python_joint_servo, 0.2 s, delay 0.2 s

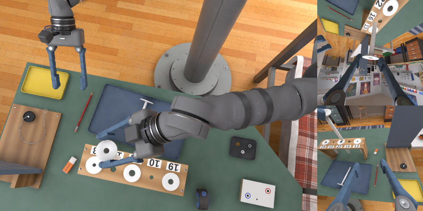R joints -51 62 44 134 67 -54 -144, 443 -451 258, 76 9 -64, 13 -99 2, 66. L joints 80 -3 -74 69 87 -59 12, 623 -281 357, 32 -71 -63, 94 33 10, 53. Camera 647 -154 979, -24 -3 -97, -16 99 1
right.servo_j([-0.896, 1.086, 0.762, 2.347, 1.171, -0.949, -2.517])
right.gripper.move(0.066)
left.servo_j([1.389, -0.055, -1.298, 1.204, 1.511, -1.024, 0.214])
left.gripper.move(0.053)

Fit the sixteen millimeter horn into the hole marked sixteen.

right.servo_j([-0.896, 1.085, 0.762, 2.346, 1.173, -0.947, -2.520])
left.servo_j([1.342, -0.138, -1.223, 0.939, 1.601, -0.960, 0.021])
left.gripper.move(0.044)
